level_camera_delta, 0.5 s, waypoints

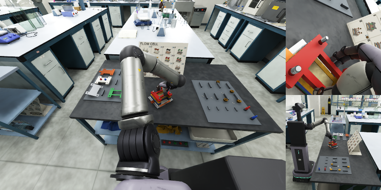R 133 526 479, 1 100 -1, -52 1 85, 51, tips 12 7 105, 20 71 105, 5 71 105, -8 36 47. Base. Head -86 49. Camera 603, 0 75 66, 100 0 0

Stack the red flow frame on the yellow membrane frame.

R500514499499501501485t501515499i500493500m500493499r500499501 E500500
